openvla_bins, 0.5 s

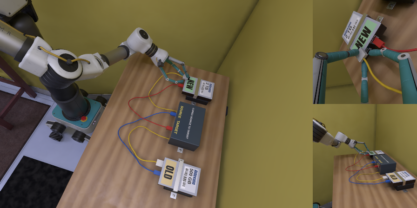R 139 -133 915, 74 51 44, -61 23 76, 25, tips 0 -22 200, 15 9 199, -16 8 199. Camera 781, 8 -48 -87

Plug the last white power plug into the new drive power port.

128 128 128 128 128 128 46 128 127 128 129 128 128 127 129 128
